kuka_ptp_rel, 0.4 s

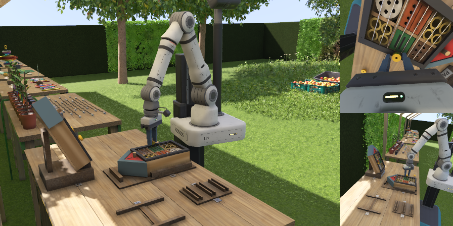R joints 65 19 132 -1 29 -106, 216 -344 104, 0 -1 -100, 66 -75 0, 33. Torso joints 496. Base. Camera 1553 -738 594, -91 33 -25, 35 94 -2

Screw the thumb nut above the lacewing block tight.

PTP_REL {A1 -0.11, A2 -0.05, A3 -0.04, A4 -0.26, A5 0.16, A6 -36.19}
GRIP(0.1)
